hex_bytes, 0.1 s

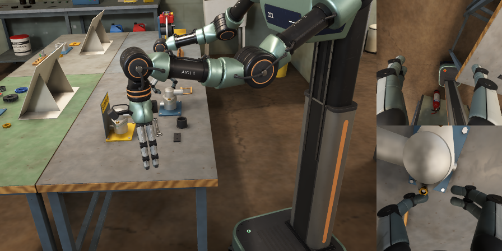R -146 673 1668, 0 100 0, -94 0 -35, 39, tips 0 -28 130, 12 28 131, -12 28 130. L -134 487 812, 0 100 0, -30 0 96, 126, tips 0 75 145, 12 -74 147, -12 -74 147. Base. Camera 745, -2 46 89, 100 4 0

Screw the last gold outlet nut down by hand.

8317E7800800800800AF9800800800800800800800800800800800800800800800000800800800800800800800800800800800800
